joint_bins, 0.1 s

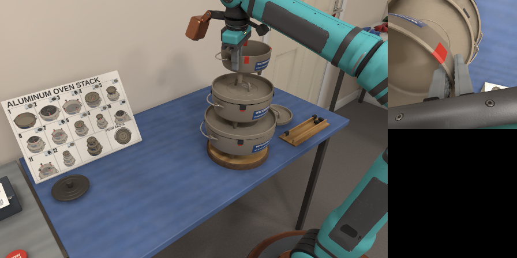R joints 18 -16 91 -7 103 -17, 436 -150 387, -1 -12 -99, 5 99 -12, 8. Camera 154 708 762, 37 -74 -57, -90 -44 -1

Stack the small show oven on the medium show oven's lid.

128 127 132 128 125 128 0
